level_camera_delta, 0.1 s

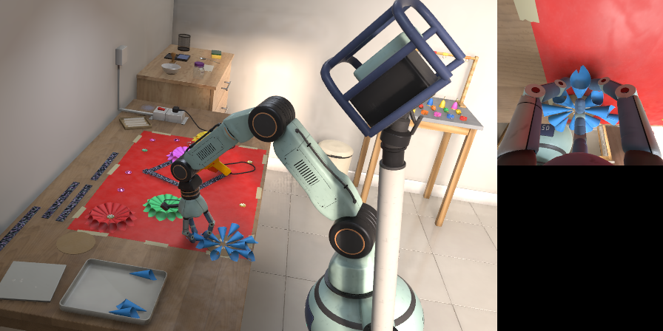R -49 951 1328, 21 98 -1, 52 -11 85, 33, tips 0 -24 148, 19 12 146, -23 13 147. Base. Camera 1722, 6 45 89, 99 -13 0

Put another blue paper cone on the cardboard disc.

R500500500500500500501t500499500i501500500m499500500
